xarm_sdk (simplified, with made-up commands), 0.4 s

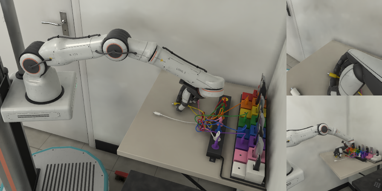R 675 -9 0, -41 10 -90, 23 97 0, 9, tips 24 44 155, 25 88 156, 9 62 106, -14 57 94, -31 55 85. Base. Camera 392 -1119 919, 8 79 -61, 100 -9 2
arm.set_servo_cartesian([675.0, -9.4, 0.1, 180.0, -25.2, 166.8])
arm.set_gripper_position(58)
arm.move_thumb(24.4, 44.4, 154.8)
arm.move_index(25.1, 88.4, 156.3)
arm.move_middle(8.9, 61.6, 105.8)
arm.move_ring(-14.4, 56.8, 93.8)
arm.move_little(-30.7, 55.2, 84.6)
base.move(0.0, 0.0, 0.0)

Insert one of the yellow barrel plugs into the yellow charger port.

arm.set_servo_cartesian([675.3, -9.6, -6.1, 180.0, -25.0, 166.7])
arm.set_gripper_position(27)
arm.move_thumb(24.1, 48.8, 154.3)
arm.move_index(25.2, 84.3, 156.1)
arm.move_middle(8.8, 61.7, 106.0)
arm.move_ring(-15.2, 56.9, 93.8)
arm.move_little(-30.2, 55.3, 84.6)
